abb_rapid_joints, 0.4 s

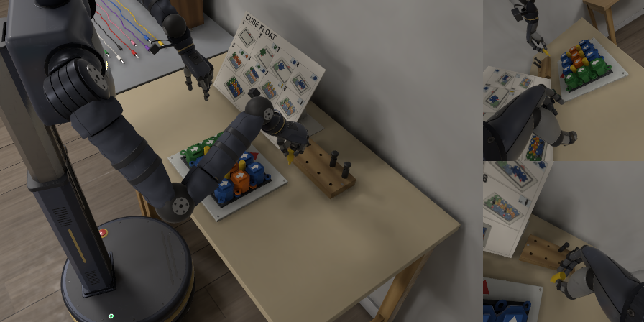R joints 27 28 -28 102 20 -79 31, 581 -207 133, 1 0 -100, 100 1 1, 11, tips 15 34 124, 23 61 125, 6 60 125, -10 42 56, -22 42 51. L joints 69 62 -101 127 53 -37 17, 385 138 128, 0 0 -100, -50 86 0, 41, tips 15 -8 125, 15 -85 125, 6 -43 74, -10 -40 66, -21 -39 60. Torso joints 835. Camera 187 -1048 1089, 19 65 -74, 96 -28 0
T_ROB_R: MoveAbsJ [27.1,28.4,-28.5,101.9,19.7,-78.5,30.7], vmax, fine, tool0;
T_ROB_R: g_MoveTo 11.1;
T_ROB_R: Set_thumb [15.1,34.0,123.6];
T_ROB_R: Set_index [23.2,60.5,125.0];
T_ROB_R: Set_middle [5.7,59.6,124.7];
T_ROB_R: Set_ring [-10.1,41.5,56.5];
T_ROB_R: Set_little [-21.7,41.7,51.2];
T_ROB_L: MoveAbsJ [69.2,62.1,-101.2,127.4,52.9,-37.1,16.7], vmax, fine, tool0;
T_ROB_L: g_MoveTo 41.4;
T_ROB_L: Set_thumb [15.4,-7.7,124.6];
T_ROB_L: Set_index [15.1,-85.1,125.4];
T_ROB_L: Set_middle [6.1,-43.2,73.8];
T_ROB_L: Set_ring [-9.8,-40.2,65.9];
T_ROB_L: Set_little [-21.4,-39.1,59.6];
Set_torso [835.3];

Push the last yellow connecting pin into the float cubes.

T_ROB_R: MoveAbsJ [17.9,29.9,-32.8,119.8,18.4,-82.7,31.3], vmax, fine, tool0;
T_ROB_R: g_MoveTo 0.0;
T_ROB_R: Set_thumb [16.1,45.5,120.1];
T_ROB_R: Set_index [22.2,53.8,122.9];
T_ROB_R: Set_middle [5.9,53.7,122.5];
T_ROB_R: Set_ring [-10.4,42.4,55.5];
T_ROB_R: Set_little [-21.2,41.0,51.4];
T_ROB_L: MoveAbsJ [69.2,62.1,-101.2,127.4,52.8,-37.2,16.7], vmax, fine, tool0;
T_ROB_L: Set_thumb [15.4,-8.2,124.6];
T_ROB_L: Set_index [15.2,-84.8,125.4];
T_ROB_L: Set_middle [6.1,-43.2,73.9];
T_ROB_L: Set_ring [-9.9,-40.2,65.3];
T_ROB_L: Set_little [-21.2,-39.1,59.6];
